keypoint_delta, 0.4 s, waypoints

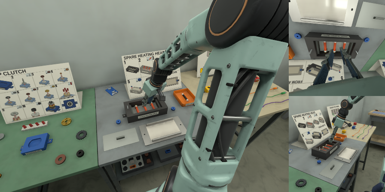R 17 528 535, -20 95 25, -79 0 -61, 27. Base. Camera 650, 0 67 74, 100 0 0

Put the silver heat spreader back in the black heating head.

R431495448485508471523508441 B500500500
